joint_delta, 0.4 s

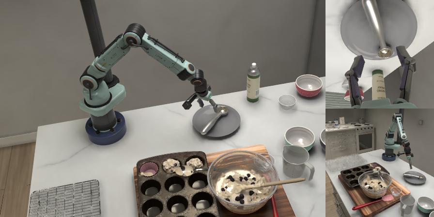R joints -21 39 2 98 -19 34 -58, 372 232 128, 0 32 -95, -100 -3 -1, 55. Camera 1096 -812 1266, -51 55 -66, 79 60 -11

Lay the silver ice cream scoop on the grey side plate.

R520429509482476588529500
